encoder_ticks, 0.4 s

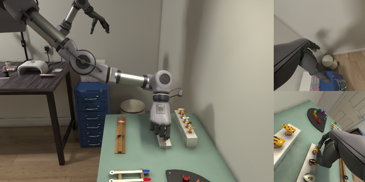R joints 34 27 39 -12 -86 107, 454 -637 837, 1 2 -100, -53 -85 -2, 2, tips 15 33 109, 22 56 110, 5 43 69, -11 41 62, -27 38 56. L joints 32 18 117 -161 111 -171, 523 215 1116, 0 0 -100, -100 0 0, 96, tips 15 12 123, 26 -105 124, 5 -106 125, -16 -106 122, -40 -102 103. Torso joints 592. Base. Camera 36 -1140 1331, 46 78 -42, 87 -50 2
2430,2352,2496,1908,1067,3260,2,15,33,109,22,56,110,5,43,69,-11,41,62,-27,38,56,2408,2247,3384,213,3308,97,96,15,12,123,26,-105,124,5,-106,125,-16,-106,122,-40,-102,103,592,0,0,2048

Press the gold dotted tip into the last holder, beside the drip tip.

2430,2353,2496,1908,1067,3260,6,15,30,109,22,60,110,5,43,70,-11,41,63,-27,38,57,2408,2247,3384,213,3308,97,96,15,12,123,26,-105,124,5,-106,125,-16,-106,122,-40,-102,103,592,0,0,2048
